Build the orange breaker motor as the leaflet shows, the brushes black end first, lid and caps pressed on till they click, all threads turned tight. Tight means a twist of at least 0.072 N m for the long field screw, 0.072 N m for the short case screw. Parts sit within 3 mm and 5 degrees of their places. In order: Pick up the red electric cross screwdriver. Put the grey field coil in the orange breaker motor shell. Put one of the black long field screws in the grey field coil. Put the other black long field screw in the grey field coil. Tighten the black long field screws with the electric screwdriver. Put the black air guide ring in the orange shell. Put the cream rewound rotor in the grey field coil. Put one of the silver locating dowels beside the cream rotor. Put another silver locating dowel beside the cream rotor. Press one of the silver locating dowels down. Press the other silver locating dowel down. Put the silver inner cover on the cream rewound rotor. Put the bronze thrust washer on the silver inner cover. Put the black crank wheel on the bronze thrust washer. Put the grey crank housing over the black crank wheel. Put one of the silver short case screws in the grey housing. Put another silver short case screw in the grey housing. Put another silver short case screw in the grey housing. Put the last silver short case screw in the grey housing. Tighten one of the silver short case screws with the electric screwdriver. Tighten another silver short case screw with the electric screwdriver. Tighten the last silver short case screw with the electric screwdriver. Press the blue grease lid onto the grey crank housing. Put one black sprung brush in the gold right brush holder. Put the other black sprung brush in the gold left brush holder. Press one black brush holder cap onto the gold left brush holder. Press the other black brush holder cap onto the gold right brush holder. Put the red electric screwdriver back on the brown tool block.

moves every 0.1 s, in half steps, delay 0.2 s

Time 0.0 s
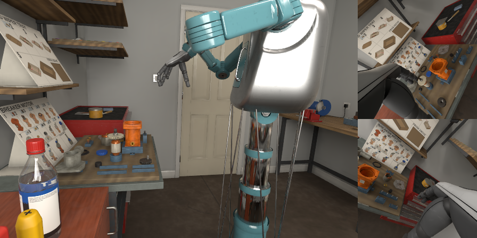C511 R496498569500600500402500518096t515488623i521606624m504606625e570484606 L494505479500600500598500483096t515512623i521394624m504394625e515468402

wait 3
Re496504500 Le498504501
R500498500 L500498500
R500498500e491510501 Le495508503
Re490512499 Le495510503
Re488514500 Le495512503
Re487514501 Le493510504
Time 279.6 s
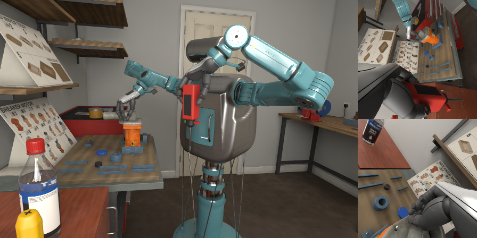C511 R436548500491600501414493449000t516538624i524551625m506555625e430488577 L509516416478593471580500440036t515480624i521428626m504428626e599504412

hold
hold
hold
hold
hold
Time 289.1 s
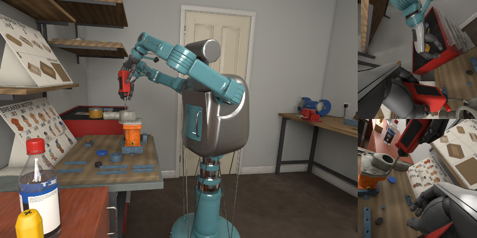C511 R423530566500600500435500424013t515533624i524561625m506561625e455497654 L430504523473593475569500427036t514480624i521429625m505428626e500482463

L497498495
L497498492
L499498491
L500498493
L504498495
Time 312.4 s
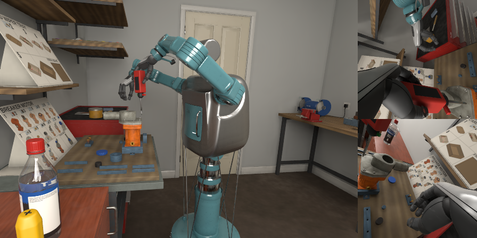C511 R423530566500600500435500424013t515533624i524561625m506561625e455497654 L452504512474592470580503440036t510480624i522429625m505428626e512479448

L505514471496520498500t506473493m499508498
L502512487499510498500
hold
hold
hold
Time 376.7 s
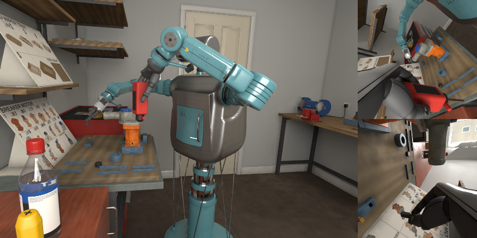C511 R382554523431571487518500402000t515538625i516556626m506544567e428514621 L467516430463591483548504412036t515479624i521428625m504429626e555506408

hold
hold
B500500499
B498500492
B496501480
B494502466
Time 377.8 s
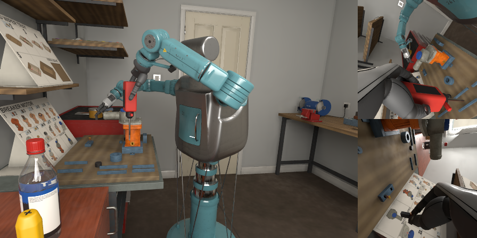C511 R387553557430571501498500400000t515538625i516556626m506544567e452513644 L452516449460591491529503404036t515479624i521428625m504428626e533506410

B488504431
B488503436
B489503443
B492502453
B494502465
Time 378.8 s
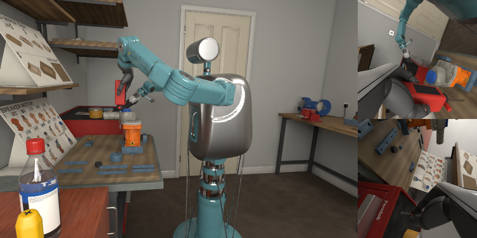C511 R409553608434571524466500406000t515538625i516556626m506544566e499513670 L436516485459591504497503400036t515479624i521428625m504428626e500506421

hold
R509498473491512485500
R519496446479522470500 Lt503473492i500519495
R523496434473528465500
R524496436471528464500
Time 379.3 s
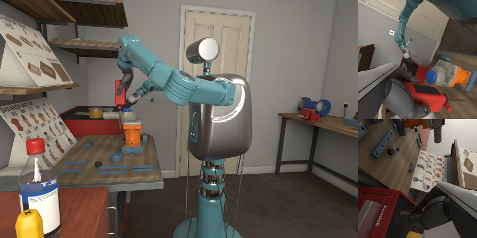C511 R411553603444579524458497409000t515538625i516556626m506544566e494513668 L436516485459591504497503400036t515479624i521428625m504428626e500506421

R525496438469526465500
R522496437467526466500
R522498437467528466500
R523498439467528466500
R523500439467528466500t502508498i501490497e470496478
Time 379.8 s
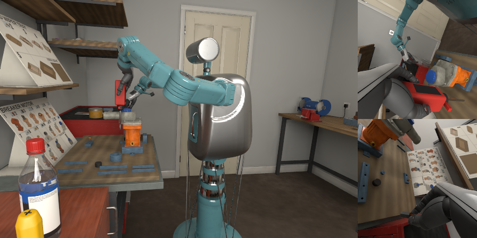C511 R419552585477597508435491425000t515538625i516556626m506544566e483511661 L436516485459591504497503400036t515479624i522428625m505428626e500506421

R523502439467528466500e473494479
R523506439466526467500
R526514439465526470500
R527524441463528471500
R526534439463528474500
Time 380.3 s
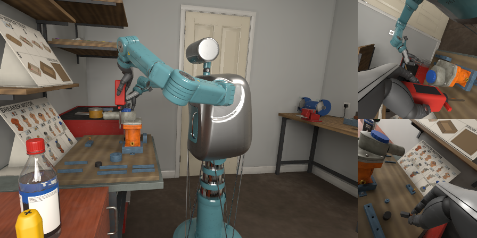C511 R426554567506598480416494446000t515538625i516555626m506544566e476512656 L436516485459591504497503400036t515479624i522428625m505428626e500506421

R526546439460528478500
R529558440458528481500
R530566442457528484500
R528566443460526485500
R524558443469520488500
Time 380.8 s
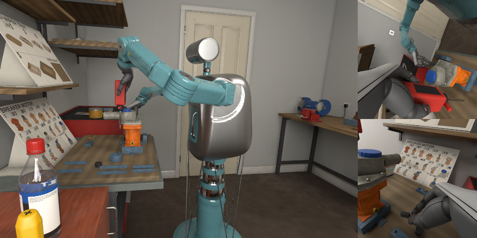C511 R434567550515581443404497471000t515538625i516555626m506544566e474524653 L436516485460591505497503400036t515479624i522428625m505428626e500506421

R517550445482514494500
R510540452492506498500e484546463
R507530463
R505516478
hold
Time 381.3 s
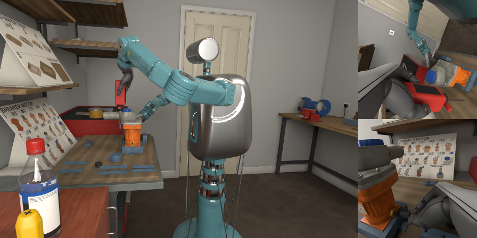C511 R438579536513570430402500481000t515538625i516555626m506544566e471539645 L436516485460591504497503400036t515479624i522428625m505428626e500506421

hold
hold
R498500501510514501500
R498500501517526504500
R501498497511520503500
Lt504473492
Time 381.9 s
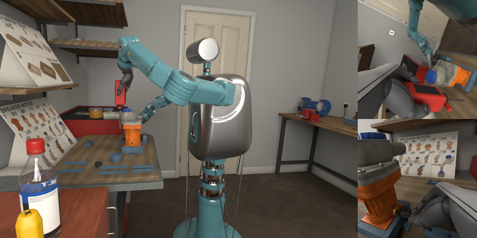C511 R438579535508573433401500488000t515538625i516555626m506544566e470542642 L436516485459591504497503400036t515479624i522428625m505428626e500506421

hold
hold
R503498493
R508498486
R507498481
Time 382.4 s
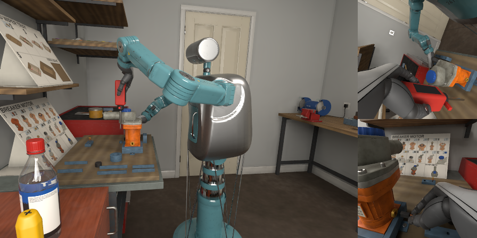C511 R438579535503576435400499494000t515538625i516555626m506544566e469543640 L436516485459591505497503400036t517480624i522428625m505429626e500506421

R504498483
R501500490
hold
hold
hold
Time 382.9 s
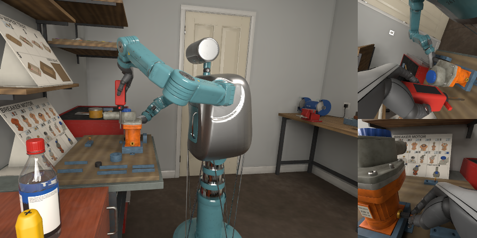C511 R439579532503576435400499494000t514538625i516555626m506544566e468544637 L436516485459591504497503400036t517480624i522428625m505429626e500506421

R505498497
hold
R505498492
R505500490
R504500491 Lt502473492
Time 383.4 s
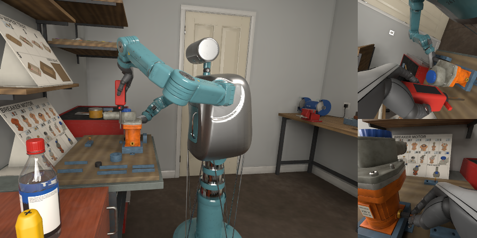C511 R439579532503576435400499494000t514538625i516555626m506544566e468544637 L436516485459591504497503400036t517480624i522428625m505429626e500506421

hold
hold
R500502504
R496502509
R498504504
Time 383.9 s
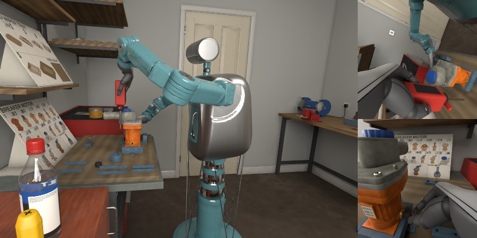C511 R440579531503576435400499494000t515538625i516555626m506544566e468544637 L436516485459591504497503400036t517479624i522428625m505429626e500506421

R499502494
R500502493
R500500496
hold
hold
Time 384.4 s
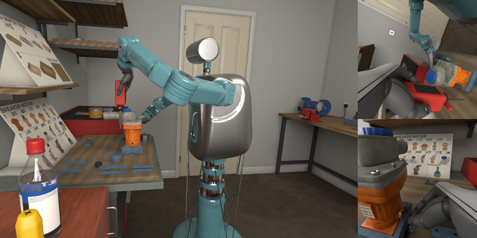C511 R439579531503576435400499494000t515538625i516555626m506544566e468544637 L436516485459591504497503400036t517480624i522428625m505429626e500506421

R500500504 Lt501473492
R501500509e501490509
R502500503
R503500493
hold
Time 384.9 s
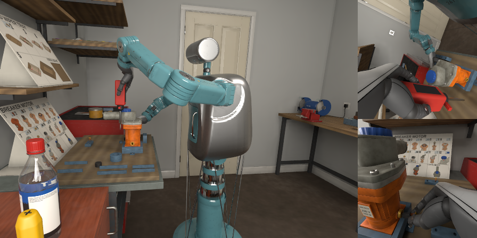C511 R439579532503576435400499494000t515538625i516555626m506544566e468543638 L436516485459591505497504400036t516479624i522428625m505428626e500506421

hold
R502500499
hold
hold
R499498506
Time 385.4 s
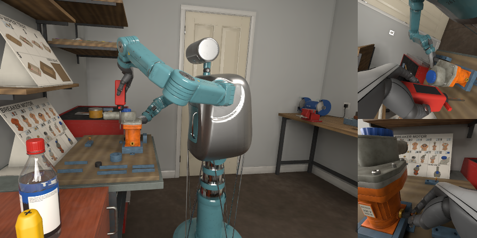C511 R440579531503576435400499494000t515538625i516555626m506544566e468544637 L436516485459591504497503400036t516479624i522428625m505428626e500506421

R496498509
R497498502
R499498491
hold
hold
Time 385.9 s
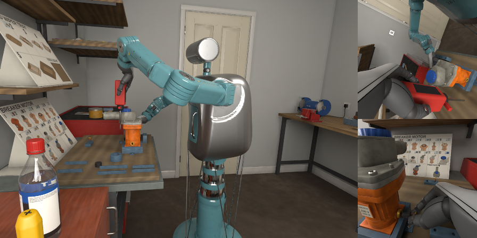C511 R439579531503576435400499494000t515538625i516555626m506544566e468543637 L436516485459591505497503400036t516479624i522428625m505428626e500506421

hold
hold
hold
hold
R499502498
hold
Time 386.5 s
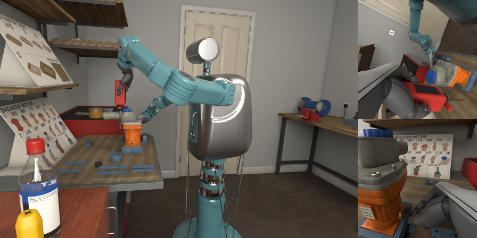C511 R439579531503576435400499494000t515538625i516555626m506544566e467543637 L436516485459591505497503400036t516479624i522428625m505428626e500506421

hold
hold
R501498506
R502498511
R505498504
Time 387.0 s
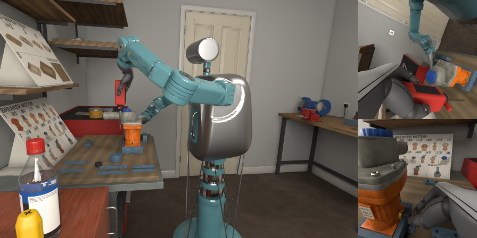C511 R439579531503576435400499494000t515538625i516555626m506544566e468543637 L436516485459591505497503400036t516479624i522428625m505428626e500506421

R506498494
R502498492
hold
hold
hold
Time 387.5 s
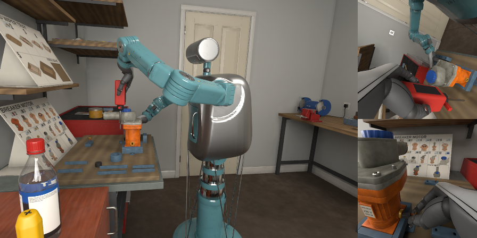C511 R440578531503576435400499494000t514538625i516555626m506544566e468544637 L436516485460591504497503400036t516479624i522428625m505428626e500506421

R499502503
R497506507
R497506499
R499504491
R499502491
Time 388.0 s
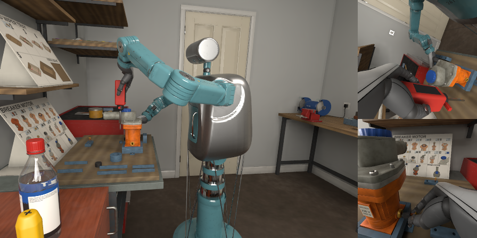C511 R439579531503576435400499494000t515538625i516555626m506544566e468544637 L436516485459591505497503400036t516479624i522428625m505428626e500506421

hold
hold
hold
R502498503
R503498508
R504498502
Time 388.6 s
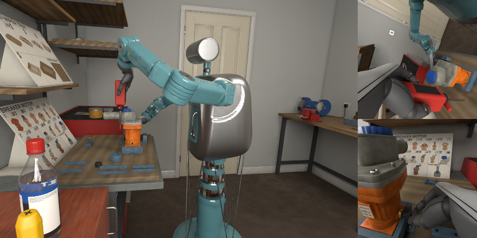C511 R439580531503576435400499494000t514538625i516555626m506544566e468544637 L436516485459591504497503400036t516479624i522428625m505428626e500506421

R504496495
R503496493
hold
hold
hold
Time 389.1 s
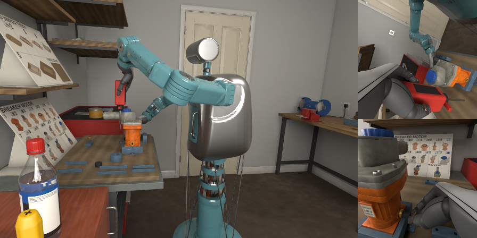C511 R440579531503576435400499494000t515538625i516555626m506544566e468544637 L436516485460591505497503400036t516479624i522428625m505428626e500506421

R501500502
R499498506
R498496508
R499496510
R500498507
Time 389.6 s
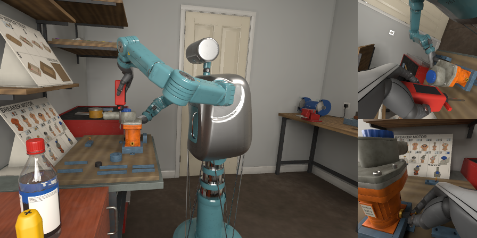C511 R440579531503576435400499494000t515538625i516555626m506544566e468544638 L436516485459591505497504400036t516479624i522428625m505428626e500506421

hold
Lt503473492
hold
hold
R498504501490498499500
R498506501480496498500
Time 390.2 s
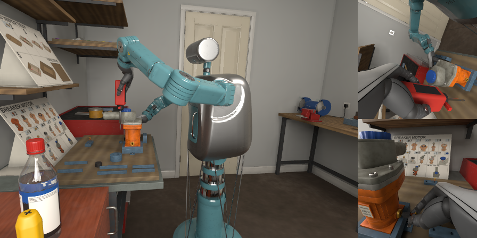C511 R440578532503576435400499494000t515538625i516555626m506544566e468543639 L436516485459591505497503400036t516479624i522428625m505429626e500506421

R498508501475496497500e525508525
R498508501473494498500e525510522
R498508501473494498500
R499508503476496496500
R499504503485498498500
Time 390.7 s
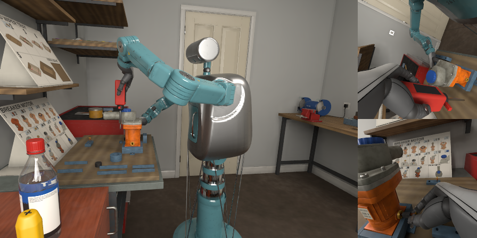C511 R439579532508561422401499490000t515538625i516555626m506544566e475547644 L436516485459591505497504400036t516479624i522428625m505429626e500506421

R500502500
hold
hold
hold
R502498499
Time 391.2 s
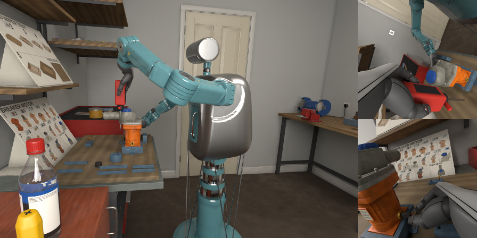C511 R439580532509554416401500488000t515538625i516555626m506544566e477548645 L436516485459591505497503400036t516479624i522428625m505429626e500506421

R501498497
R500498496
R501500494
hold
R502500496
hold
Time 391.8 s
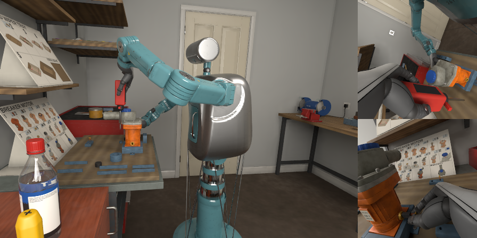C511 R439580531509554416401500488000t515538625i516555626m506544566e477549644 L436516485459591505497503400036t516479624i522428625m505429626e500506421

hold
hold
R501502494492498498500
R502506487483498496500
R502506485486500497500
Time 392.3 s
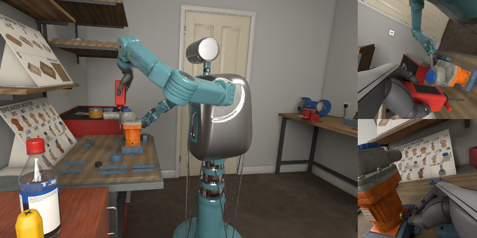C511 R439580530510552415401500488000t515538625i516555626m506544566e477550644 L436516485459591505497503400036t516479624i522428625m505429626e500506421

R503502486492500498500
R504500491
R501500497
hold
hold
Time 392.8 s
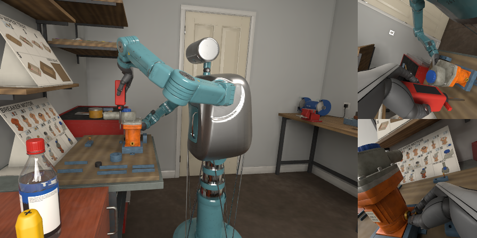C511 R440580527511546412401501488000t515538625i516555626m506544566e478554642 L436516485460591505497503400036t516479624i522428625m505429626e500506421

Rt501504499i501495499
Rt501500500i500499500
Rt500499500i500501500
Rt500498500i500501500
Rt500498500i500502500
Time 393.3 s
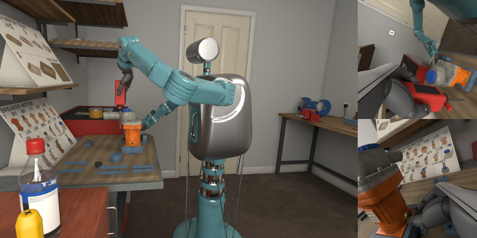C511 R440580527511546412401501488000t515536626i516556627m506544566e478554642 L436516485459591505497503400036t516479624i522428625m505429626e500506421

Rt500498500i499504500
R502500499t500493499i498514500m500500503
Rt500495499i499513497m500500505
Rt500497499i499509497m500500506
Ri500501499m500500502
Rt500501500i500497501m500500502
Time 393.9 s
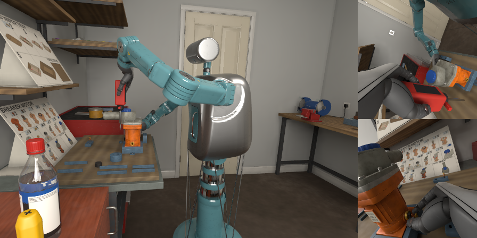C511 R440580527511546412401501488009t515530625i515564625m506544570e478554642 L436516485459591505497503400036t516479624i522428625m505429626e500506421

Rm500500502
hold
hold
R499500506
R498500513
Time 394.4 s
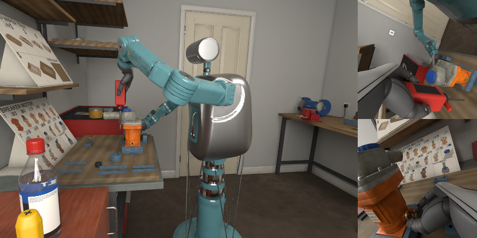C511 R440580527511546412401501488007t515531625i515563625m506544574e478554642 L436516485459591505497503400036t516479624i522428625m505429626e500506421

R497500521
R495500526
R498500523
R500500512
hold
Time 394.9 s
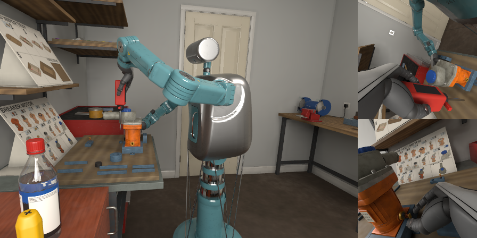C511 R439580532511546412401501488007t515531625i515563625m506544574e480551646 L436516485459591505497504400036t516479624i522428625m505429626e500506421

hold
Rt500504500i500497500
Rt500506500i501495500
Ri501495500
hold
Rt501510497i501490497m500500499
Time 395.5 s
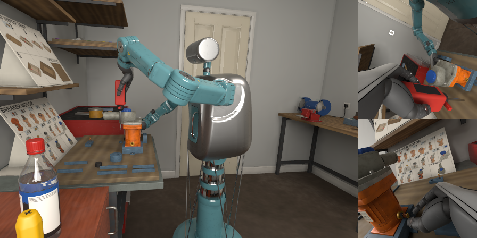C511 R439580533511546412401501488001t515535625i516559626m506544574e480551646 L436516485459591505497503400036t516479624i522428625m505429626e500506421

Rt500502500i500498500m500500501
Rt501509497i501492497m500500499
Rt501510496i502491496m500500497
Rt500498501i500502501m500500501
R501498494t499496501
R500496488
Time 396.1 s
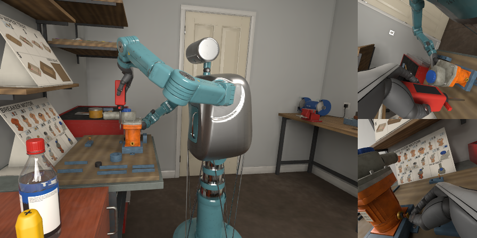C511 R439580533511546412401501488000t516542623i517553624m506544572e480551646 L436516485459591505497503400036t516479624i522428625m505429626e500506421

R502496485
R502500485
R502500485
R502500487
R502500492
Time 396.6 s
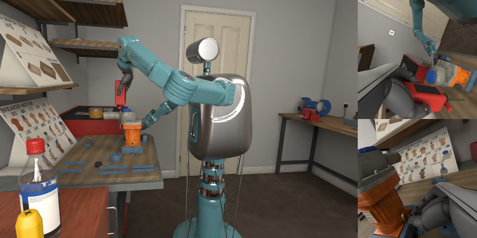C511 R439580529511546412401501488000t515538624i516556626m506544575e479553644 L436516485459591504497503400036t516479624i522428625m505429626e500506421

hold
hold
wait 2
R497500518
R495500534e510478527
R496500528e506482522
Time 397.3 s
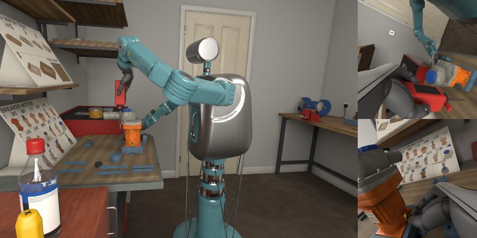C511 R440580528511546412401501487000t515538624i516556626m506544575e479553644 L436516485459591505497504400036t516479624i522428625m505429626e500506421

Re503494508
hold
hold
R488494526507488503500
R473488552512476504500
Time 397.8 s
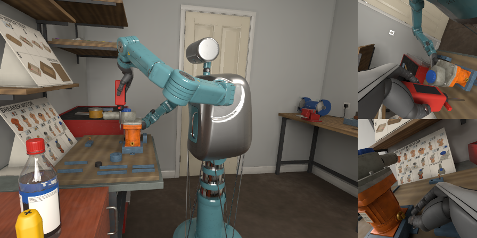C511 R439580533511546412401501488000t515538624i516556626m506544575e480551647 L436516485460591505497504400036t516479624i522428625m505429626e500506421

R467486558513474506500
R471488548512476504500
R475488544510478505500
R473486547510480505500
R470488554513478506500e472386477
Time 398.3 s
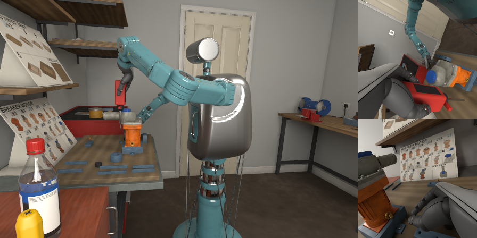C511 R433578544526554420405499468000t515538624i516556626m506544575e472525651 L436516485459591504497503400036t516479624i522428625m505429626e500506421

R466486559516474507500e477394470
R467486560518472506500e481422469
R470488558517472504500e490454480
R473490552514476503500e494474487
R480490543512480504500e496484490
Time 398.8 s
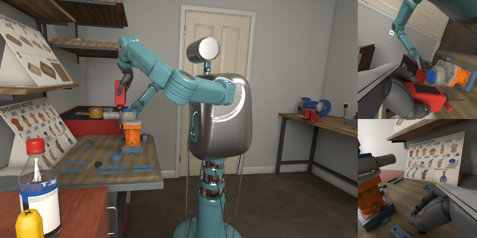C511 R425574560539565434415498448000t515538624i516556626m506544575e467503645 L436516485460591504497503400036t516479624i522428625m505429626e500506421

R488494526508486502500
R495498510503494501500
hold
hold
hold
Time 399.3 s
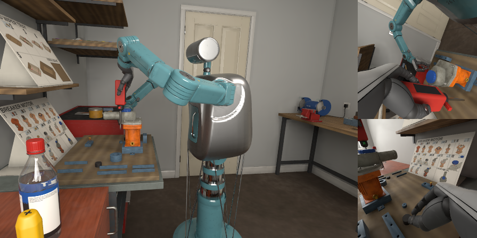C511 R422573568545570445422501437000t515538624i516556626m506544575e466501644 L436516485459591505497503400036t516479624i522428625m505429626e500506421

B501499505
Lt502473492i498520494m501507498 B502496516
B504492530
B506489543
B508487554
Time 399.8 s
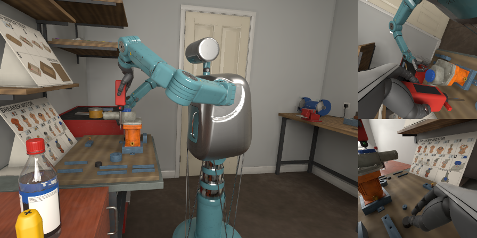C511 R419573563548570447425501434000t515538624i516556626m506544575e460501641 L437516481459591503502503400036t516479624i521428625m505429626e505506421

B510485563
B511483568
B511482570
B510483570
B510484567
